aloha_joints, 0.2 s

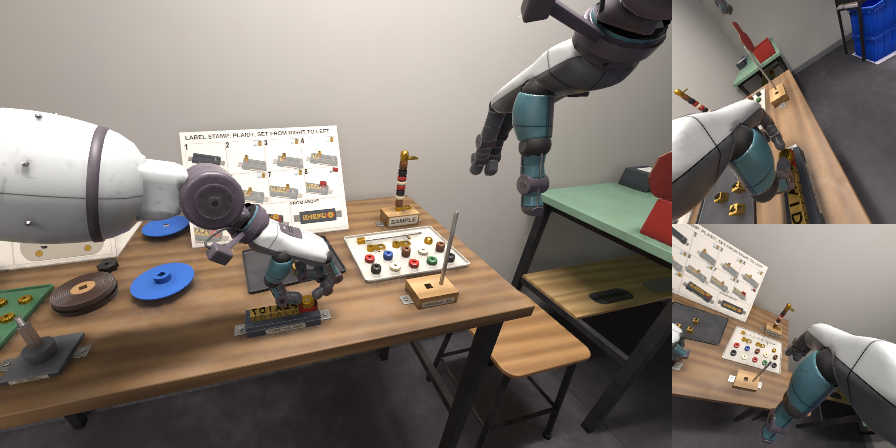R joints 136 58 -67 122 -102 97 -120, 659 -217 282, 0 0 -100, 100 0 0, 119, tips 21 -14 152, 30 130 154, 6 130 155. L joints 151 48 -121 116 107 -34 -11, 676 66 44, 3 -4 -100, -37 93 -5, 7, tips 24 -38 133, 27 -75 136, 9 -56 79. Torso joints 287. Camera 267 3 423, 88 2 -48, 3 -100 0
[2.638, 0.840, -2.105, 2.024, 1.871, -0.587, -0.189, 0.06, 0.024, -0.038, 0.133, 0.027, -0.075, 0.136, 0.009, -0.056, 0.079, 2.375, 1.017, -1.171, 2.125, -1.778, 1.691, -2.095, 1.00, 0.021, -0.014, 0.152, 0.030, 0.130, 0.154, 0.006, 0.130, 0.155, 0.287]

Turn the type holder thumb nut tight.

[2.494, 0.847, -1.942, 1.928, 2.103, -0.754, -0.626, 0.00, 0.025, -0.046, 0.130, 0.028, -0.066, 0.132, 0.009, -0.056, 0.078, 2.375, 1.016, -1.171, 2.124, -1.778, 1.692, -2.095, 1.00, 0.021, -0.014, 0.152, 0.030, 0.130, 0.154, 0.006, 0.130, 0.155, 0.287]
